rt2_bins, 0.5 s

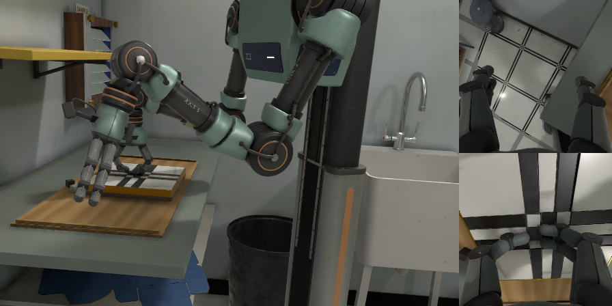R 398 -289 46, 0 0 -100, -92 39 0, 14, tips 0 -17 130, 12 14 131, -12 14 131. L 546 243 175, 36 16 -92, 3 -99 -16, 126, tips 0 75 145, 12 -74 147, -12 -74 147. Base. Camera 562 973 410, -35 -91 -22, -94 34 6

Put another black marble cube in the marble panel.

0 124 129 127 128 128 128 255 128 128 129 128 128 128 128 129 129 128 128 128 128 128 128 0 128 128 128 128 128 128 128 128 128 128 128 128
